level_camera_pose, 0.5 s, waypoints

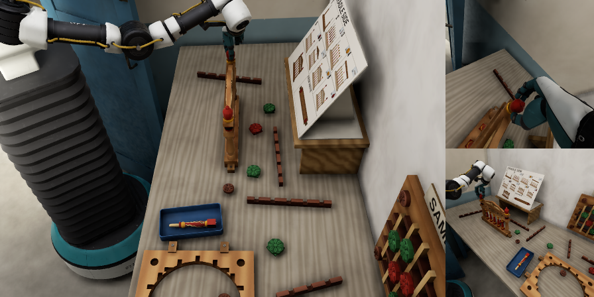R -23 780 1194, 0 100 0, -14 0 99, 31, tips 15 24 124, 24 70 125, 6 70 125, -10 40 66, -22 39 60. Base. Camera 1024, -5 73 68, 100 6 0
R494695549500600500486500599031t500500500i500500500m500500500r500500500l500500500 B500500500

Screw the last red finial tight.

R494695549500600500503500600012i500493500m501496500r500500499
